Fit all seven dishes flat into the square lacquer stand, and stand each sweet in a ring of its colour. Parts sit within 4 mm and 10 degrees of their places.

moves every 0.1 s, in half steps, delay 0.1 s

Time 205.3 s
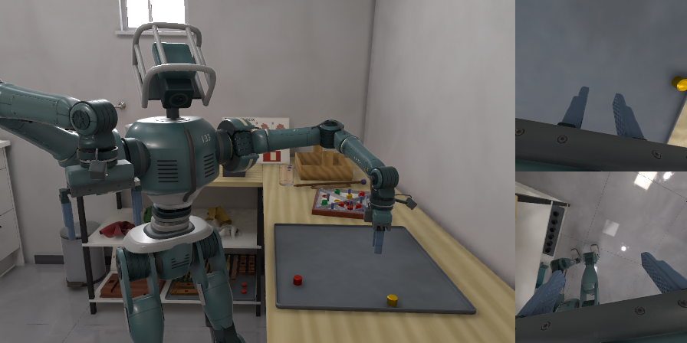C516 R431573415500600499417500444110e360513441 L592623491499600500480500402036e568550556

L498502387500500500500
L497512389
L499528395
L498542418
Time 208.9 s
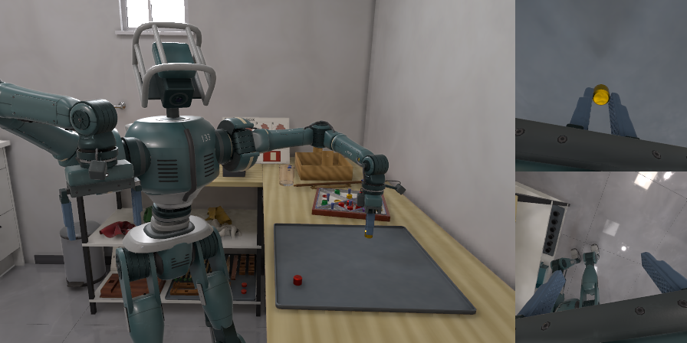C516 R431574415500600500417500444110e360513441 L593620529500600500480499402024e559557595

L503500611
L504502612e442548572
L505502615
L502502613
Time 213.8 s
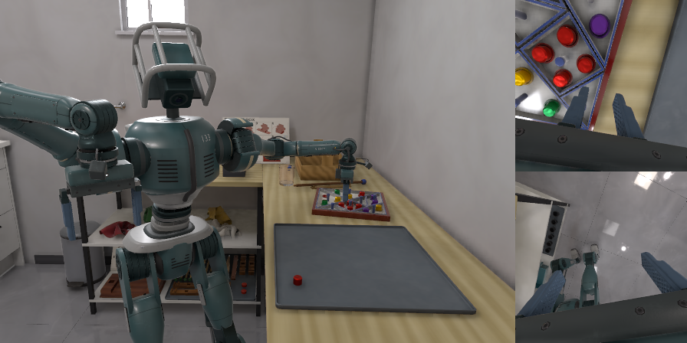C516 R431574415500600499417500444110e360513441 L594624600500600500480500402036e523577626

L482500387e525500487
L477500388e529498485
L474500388e532496483
L471500389e536494480
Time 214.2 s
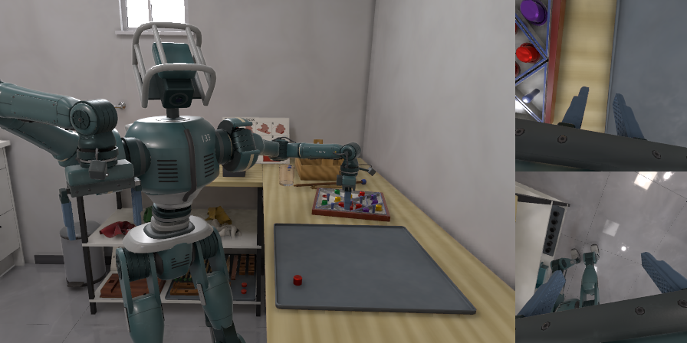C516 R431573415500600499417500444110e360513441 L590624580500600500480500402036e529577623

L469500390e541488476
L465500392e542486475
L462500393
L459500393
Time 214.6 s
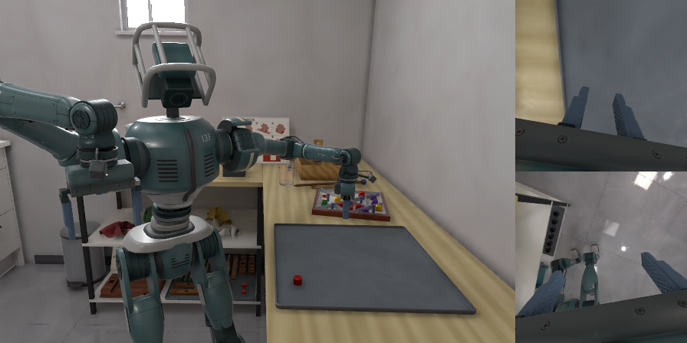C516 R431573415500600499417500444110e360513441 L581624554500600501479501402036e539573617

L455500395
L453500399
L450500399
L448500400
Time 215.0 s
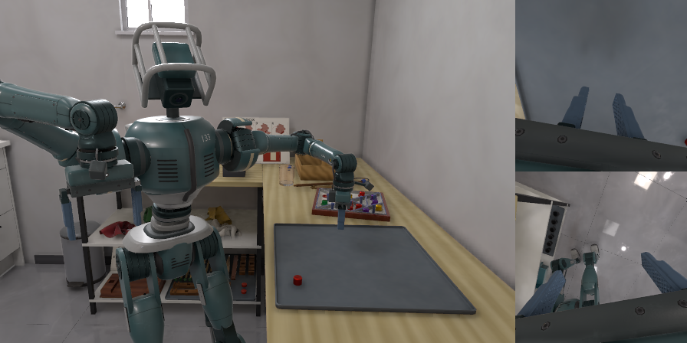C516 R431573416500600499417500444110e360513441 L573624534500600501480501402036e551564606

L444500402
L441500403
L438498404
L436498407
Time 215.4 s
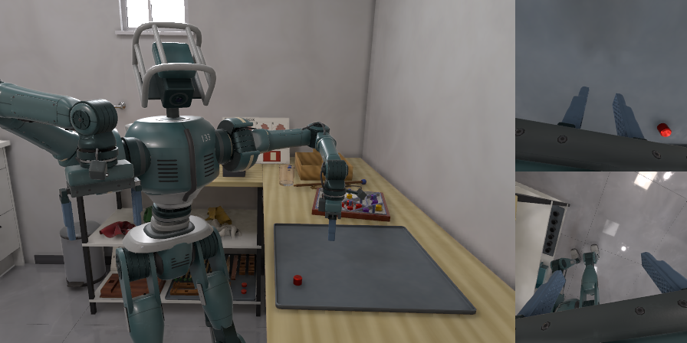C516 R431573415500600499417500444110e360513441 L560624514501600501480501402036e563554587

L433500408
L432502409
L430504413
L430514417
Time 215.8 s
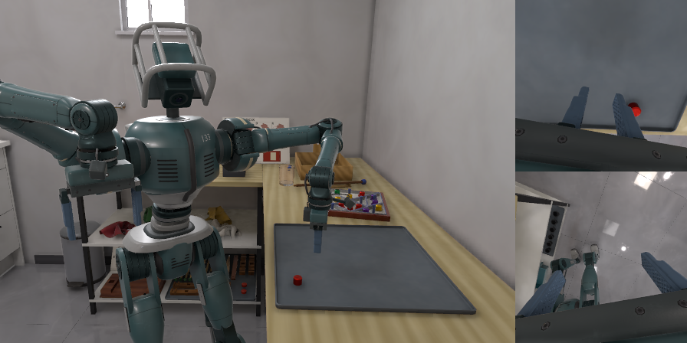C516 R431574415500600499417500444110e360513441 L546624494501600501480501402036e567548562

L431528423
L444540438
L467546462
L486538484
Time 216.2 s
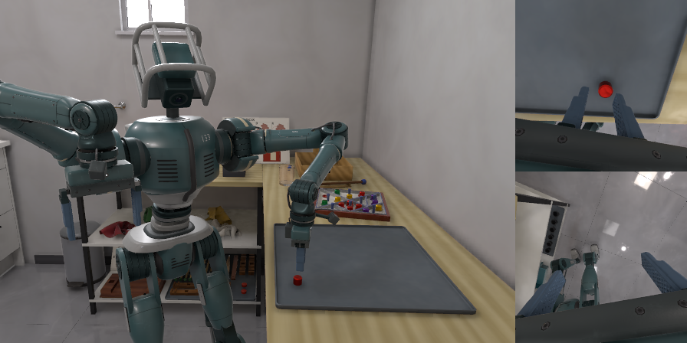C516 R431574415500600499417500444110e360513441 L534632481501600501480501402036e566550543

L495520497
hold
hold
hold
hold
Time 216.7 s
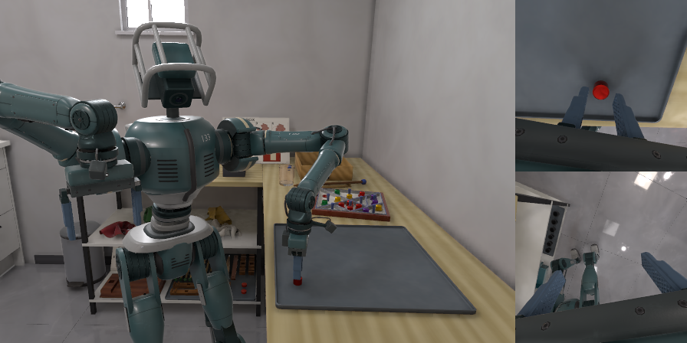C516 R431573415500600499417500444110e360513441 L534635481501600500480500402036e566552542

hold
L503498499
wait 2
L500500500502500501500
hold
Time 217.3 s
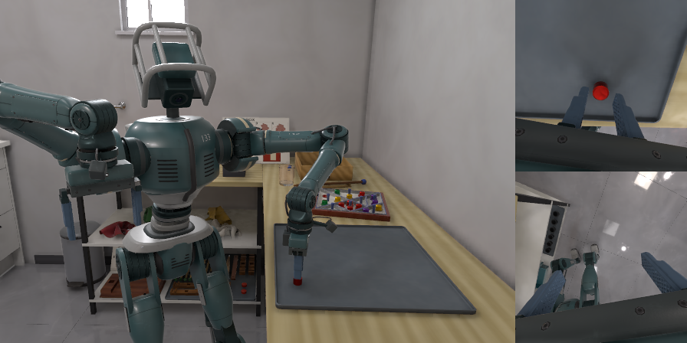C516 R431574415500600499417500444110e360513441 L534635481501600500480500402036e566551542

L498502499500500500497
L497506501500500500496
L499510502
L500514500500500500497
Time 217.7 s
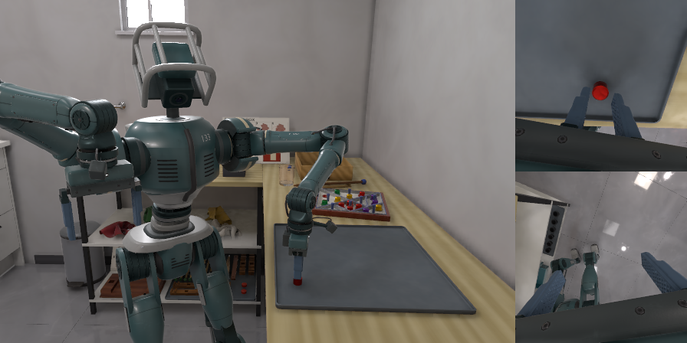C516 R431573415500600499417500444110e360513441 L534635481501600501480501402032e566552541

L500516500
L500514500500500500497
L500508500
L500504500500500500497
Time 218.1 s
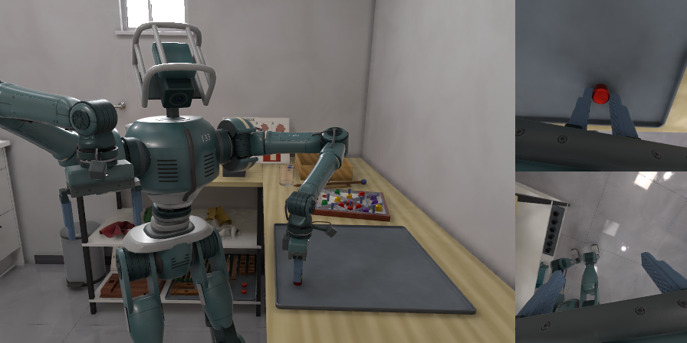C516 R431573415500600499417500444110e360513441 L534638481501600501480501402026e566553541

hold
hold
L502478501
L506450506
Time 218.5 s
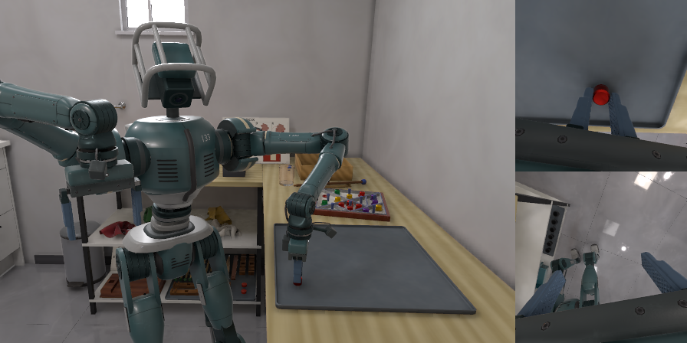C516 R431574415500600499417500444110e360513441 L534638481501600501480501402024e566553541

L522430521
L541426540
L559442559e505478596
L570462573
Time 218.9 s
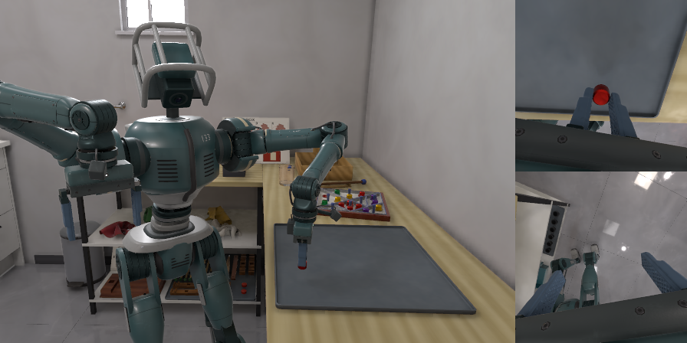C516 R431574415500600500417500444110e360513441 L540624487501600500480501402024e567547556

L573482582
L572494584500500500500
L570500587
L569500589
